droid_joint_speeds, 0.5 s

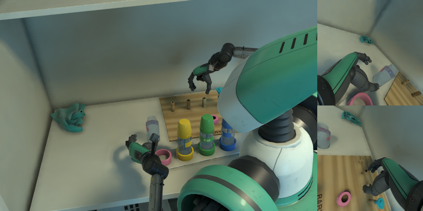R joints 114 85 -110 103 81 -50 16, 522 -415 149, 1 -1 -100, 99 10 1, 51, tips 15 13 124, 23 80 125, 6 80 125, -10 40 66, -21 39 60. L joints 30 18 -52 99 -18 -36 127, 557 -87 71, 40 -85 -34, -90 -43 0, 74, tips 15 -2 124, 24 -91 125, 7 -92 125, -10 -40 66, -22 -39 60. Torso joints 255. Base. Camera -126 545 883, 56 -60 -57, -76 -65 -6

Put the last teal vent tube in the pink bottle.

[-0.12, 0.20, 0.08, -0.41, 0.45, 0.05, -0.77, 0.47, 0.000, 0.000, 0.000, 0.000, 0.000, 0.000, 0.000, 0.000, 0.000, 0.000, 0.000, 0.000, 0.000, 0.000, 0.000, 0.01, 0.00, 0.00, -0.01, 0.01, 0.00, 0.00, 0.23, 0.000, 0.000, 0.000, 0.000, 0.000, 0.000, 0.000, 0.000, 0.000, 0.000, 0.000, 0.000, 0.000, 0.000, 0.000, 0.000, 0.000, 0.000, 0.000]
